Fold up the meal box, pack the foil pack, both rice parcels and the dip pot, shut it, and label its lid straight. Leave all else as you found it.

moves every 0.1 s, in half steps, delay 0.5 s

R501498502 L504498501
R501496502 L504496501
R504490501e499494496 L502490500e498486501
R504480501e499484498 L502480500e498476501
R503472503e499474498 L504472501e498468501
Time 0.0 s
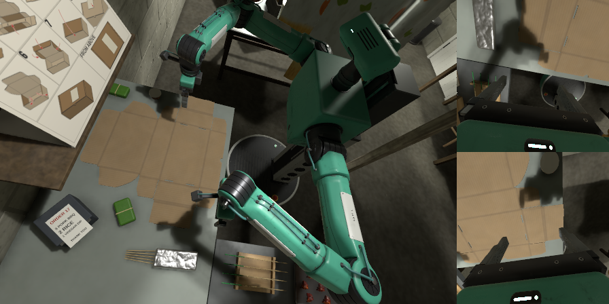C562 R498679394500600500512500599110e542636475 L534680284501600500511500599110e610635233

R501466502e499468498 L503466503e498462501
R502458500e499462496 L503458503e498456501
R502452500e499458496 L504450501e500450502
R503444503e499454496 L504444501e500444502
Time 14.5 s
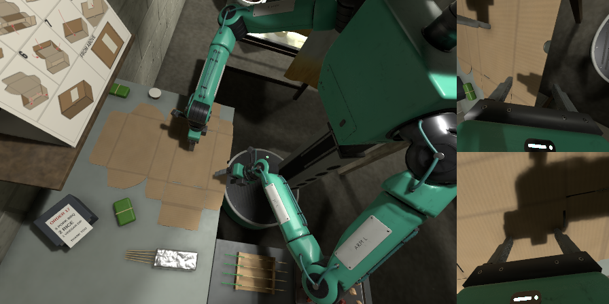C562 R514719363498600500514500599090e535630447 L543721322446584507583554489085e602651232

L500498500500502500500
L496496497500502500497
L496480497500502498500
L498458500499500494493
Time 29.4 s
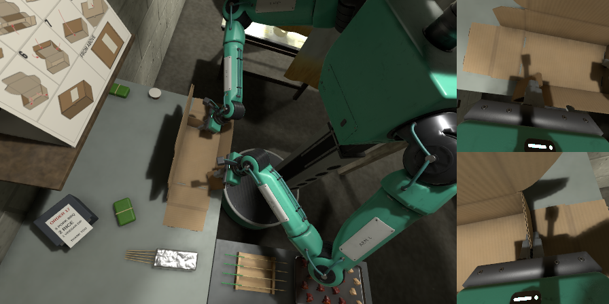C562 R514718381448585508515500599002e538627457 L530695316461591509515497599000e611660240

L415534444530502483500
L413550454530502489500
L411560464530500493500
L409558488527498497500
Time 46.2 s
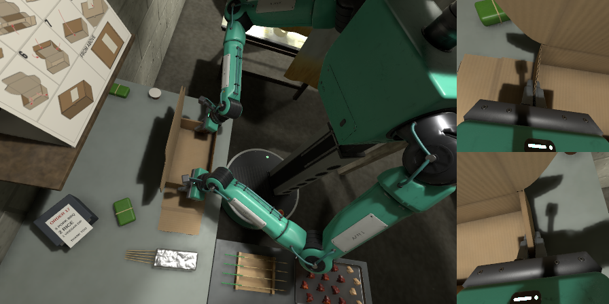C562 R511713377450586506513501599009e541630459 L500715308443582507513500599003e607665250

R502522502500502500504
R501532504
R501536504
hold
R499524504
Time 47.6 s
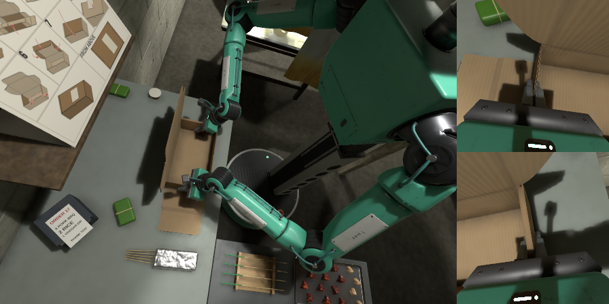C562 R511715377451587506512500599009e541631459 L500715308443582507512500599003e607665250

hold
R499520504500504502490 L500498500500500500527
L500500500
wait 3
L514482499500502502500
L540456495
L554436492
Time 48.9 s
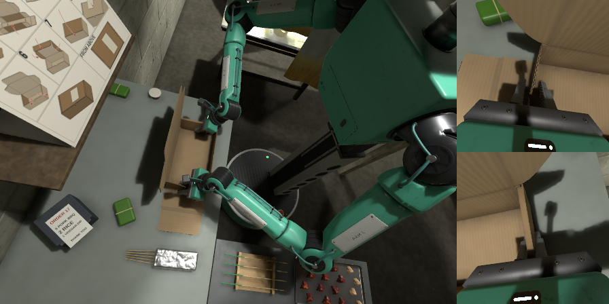C562 R511715377451587506512500599009e541631459 L504711307443582507513500599030e610665248

R466490528493502505500 L543494408503500519491e583448422
R471480525491502504500 L524522413502500521500
R476474522491500503500 L495554428502500523500
R476476522492500501500 L476578453503500519500
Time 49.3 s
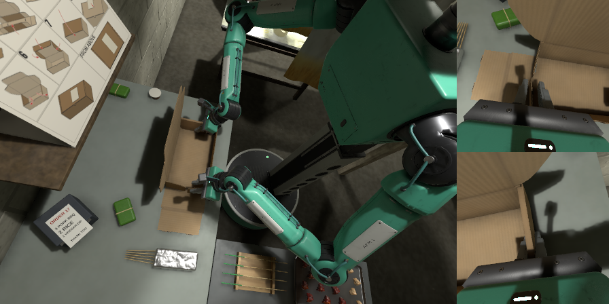C562 R510715378451587505513501599009e542631460 L516698300440580508513500599009e620661237

R473478524492500501500 L472584477502500511500
R478482518493500503500 L460562497
R490492508496500501500 L442528508
L427504511
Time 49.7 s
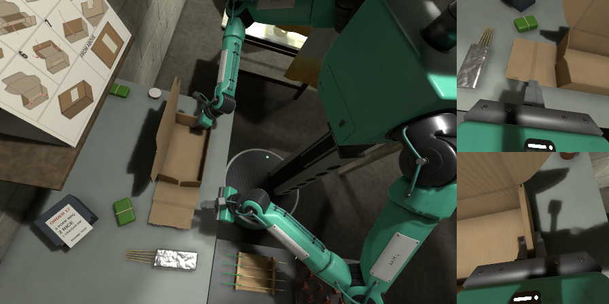C562 R503712383449586501514506599009e543627467 L520703283430570509513500599000e635653225

L425498511
R504502501 L447476513
R504510501504500501500e492500488 L479442515
R504514499506500501500 L502422525
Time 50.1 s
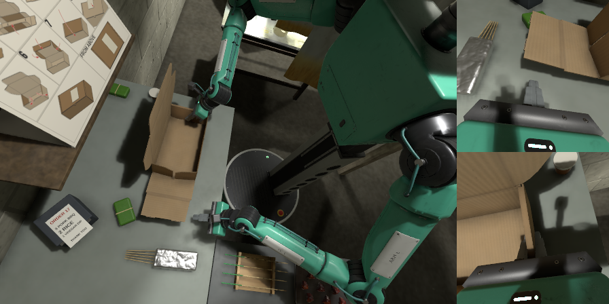C562 R499709387449586498514510599009e544624471 L510716280426567510513500599000e631658231

R502514498508498501500 L508418536e485492493
R502516498508498499500 L507426550e481500505
R502518500510498500500 L507432560e476508518
R502518500510496500500 L508442569e475516528
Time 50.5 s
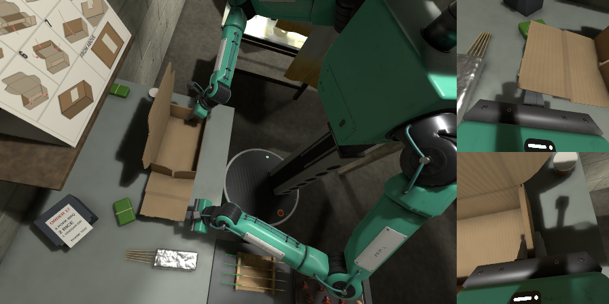C562 R499710387449586498514510598009e544624470 L499713282427567510513500599000e621658234

R502516498510496500500 L511450575e473520538
R502510498 L509454573e468520541
R502508502504500503500 L505454562499500496515
R502508502 L501464551499500494500
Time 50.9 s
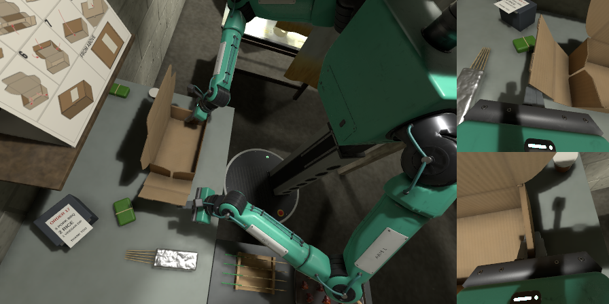C562 R499713387450586502515506599009e543626467 L500696291427567510513500599000e618658234

L494478542499500492531
L490494531500500490500
L487506524498500489526
L484520521498500487500
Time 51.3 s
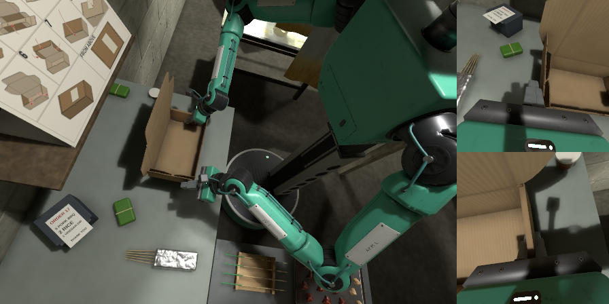C562 R499715386451587506513501599009e542626465 L502686306427567510513500599000e612662242

L479530525498500487512
L478538522498500487500
L478540520498500487506
L481540515498498487500
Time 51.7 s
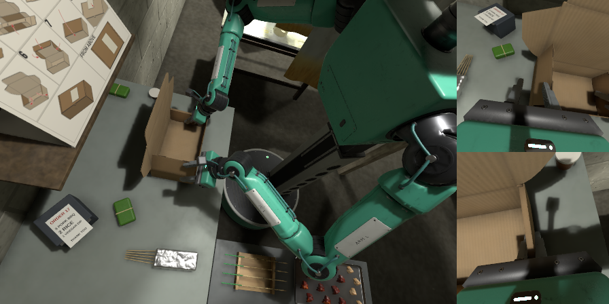C562 R499715386451587506514501599009e541626465 L501682313431572509513500599051e605663248

L482540511498498489496
L482540507498500489500
L483536505498500489490
L484532501500500490500
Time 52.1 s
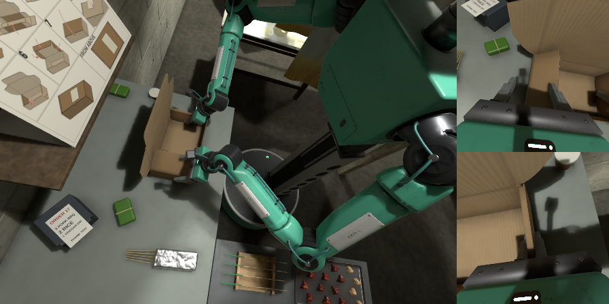C562 R499715386452587507514500599009e541626464 L496689318439578508514500599078e598664254

L486532499499500492485
L486532498499500494500
L489536494498498498490
L493540493498498500500e497500506
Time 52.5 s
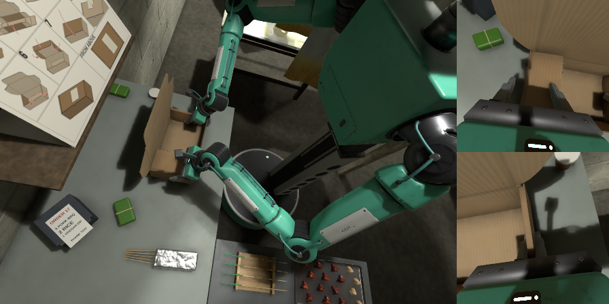C562 R499715386452587507514500599009e541626464 L492698321446584507514500599064e593664259

L499544496e501502504
L501536496
L501526496
L501512496
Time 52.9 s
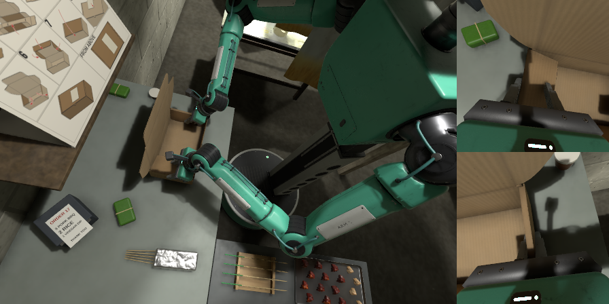C562 R499715386452587507514500599009e541626464 L489705320451587507514499599040e591664262

L500504498500500500479
L501500496
L501500494500500500463
L500500490
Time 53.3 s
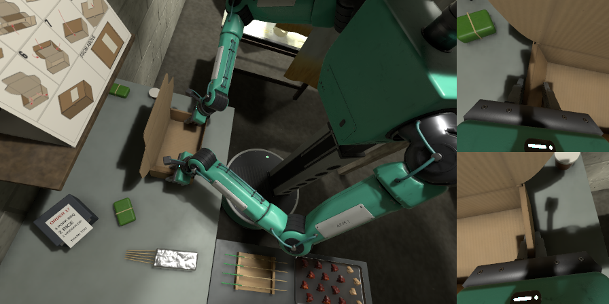C562 R499715386452587507514500599009e541626464 L488712320451587507513500599040e592664262

L500500488
L500500488
L499500492494498501500
L499500494
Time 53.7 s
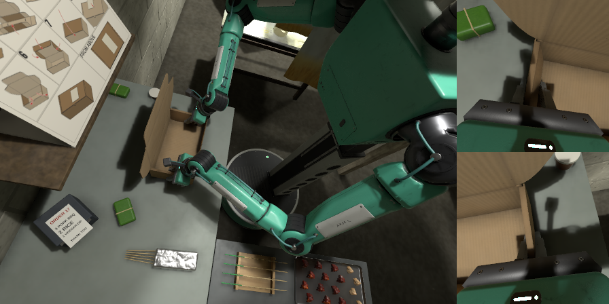C562 R499715386452587506514500599009e541626464 L488713320451587508514499599026e592664262

hold
hold
L500500498498500500497
hold
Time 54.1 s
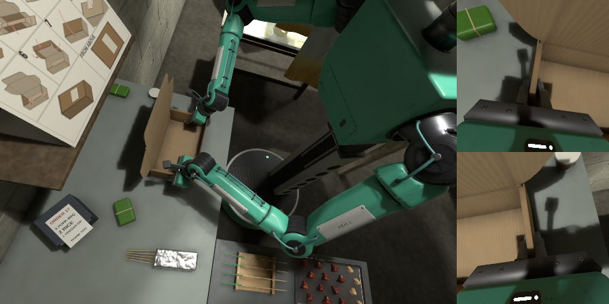C562 R499715386451587507514500599009e541626464 L488713318451586509514498599013e593664261

L500510498
L500522500498498500504
L500532500
L500536498
L502530498
hold
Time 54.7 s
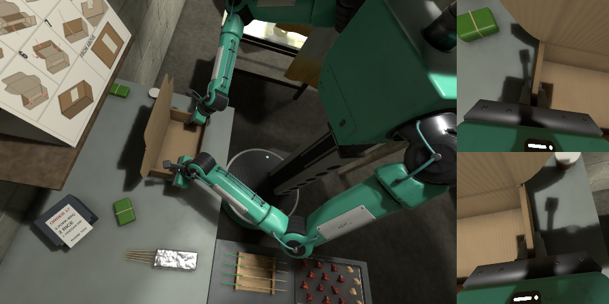C562 R499715386451587507514500599009e541626464 L488713317450586507514500599009e592664261

hold
L500522498e493494493
Le477476471
Le464462461
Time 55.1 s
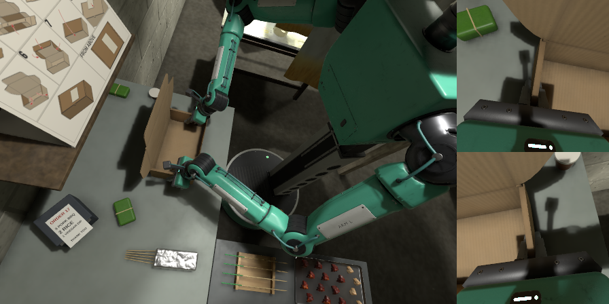C562 R499715386451587507514500599009e541626464 L488715318450587507514500599010e592664262

Le460458462
L500520500500500500500e459456466
Le459454470
Le458452476
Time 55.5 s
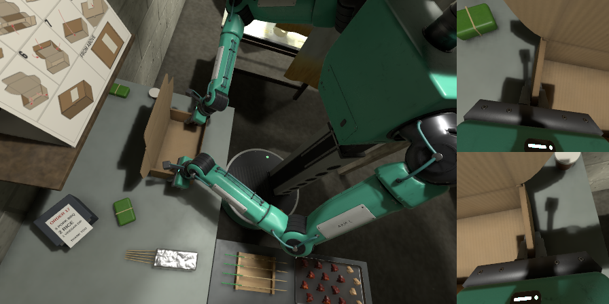C562 R499715386451587507514500599009e541626464 L488715318451587507514500599010e590661258

Le457450482
Le458450486
Le467464494
L500520498
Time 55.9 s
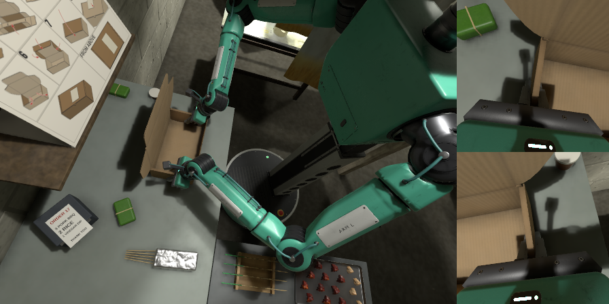C562 R499715386451587507514500599009e541626464 L488715318451587507514500599010e581651250

hold
hold
R500500500500500500500 L500500500500500500500
hold
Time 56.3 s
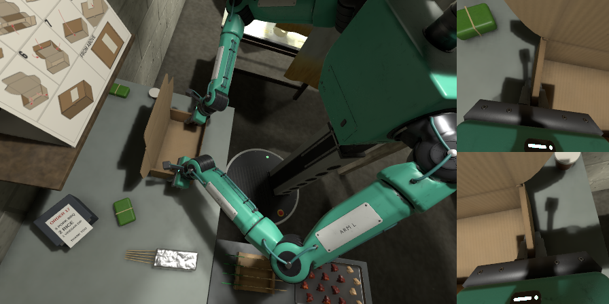C562 R499715386451587507514500599009e541626464 L488715317451587507514500599009e572640245

hold
hold
hold
R502496500 L502498500500500500500
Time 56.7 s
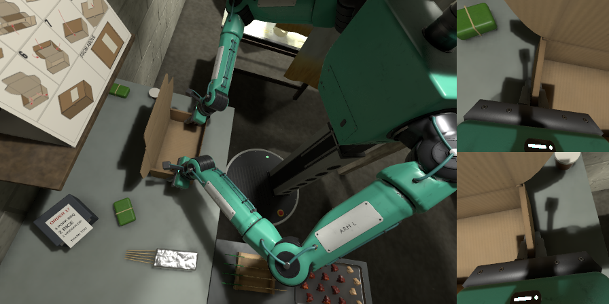C562 R499715386452587507514500599009e541626464 L488715317451587507514500599010e572640245

hold
hold
R502498498
R502498498500500500521 L502498498500500500521
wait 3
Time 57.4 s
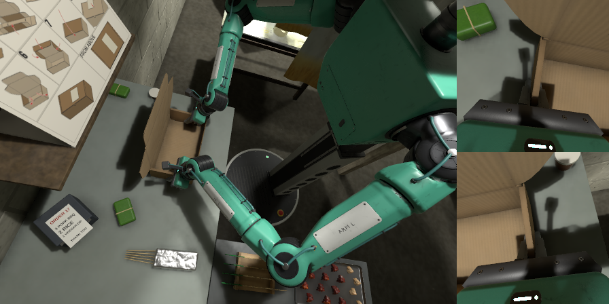C562 R499715386452587507514500599009e541626464 L488715318451587508514499599009e572640245

R506492499500500502505 L506494499500498502505
R527464499499498504500 L525470496
R547436496499498504505 L546442494500498502505
R556416494502500502500e496474520 L554420494
R552416503500502498500e496468522 L551420487500500500525
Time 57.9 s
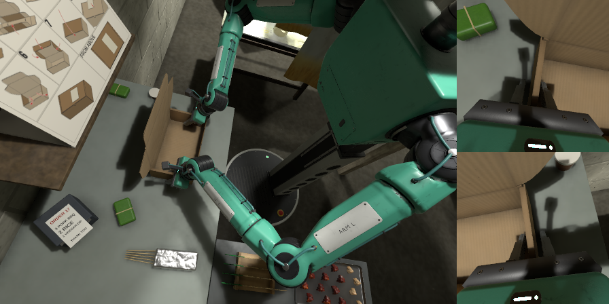C562 R499715386452587507514500599030e541626464 L488715317452587508514499599030e572639245

R538440548499500486500e516454556 L534442457499500492500
R530468593498500475503e541442589 L517466430497500485527
R526478614497502471500e556436597 L509478418497498481500
R526476616496502469500e563434593 L508482412498498479511
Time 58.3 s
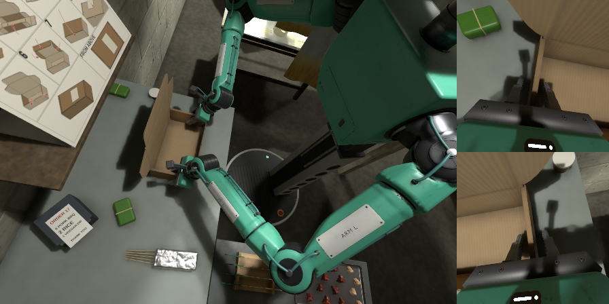C562 R505706386450586506513501599040e542623468 L494707316450587507513500599040e575637238

R526474614496500469500e568434585 L506494399498498479500
R524476602497500473500e565444569 L503506391496498477500
R516486560499500484500e538468537 L501516382496498475500
R507496519499500494503 L498522378496498475500
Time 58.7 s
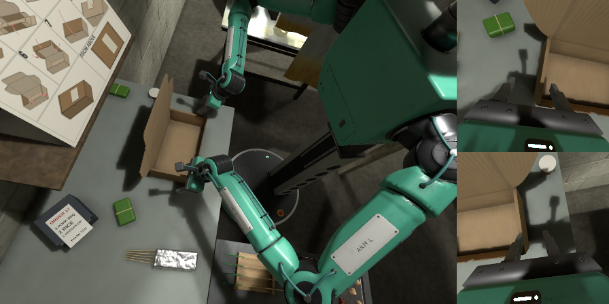C562 R513695398461592506513500599043e549612485 L500696306457590506513500599088e579629227

L496526375497498473500
L498526376497498473500
L500522376496498475500e492484497
R502498500 L500518388498500477500
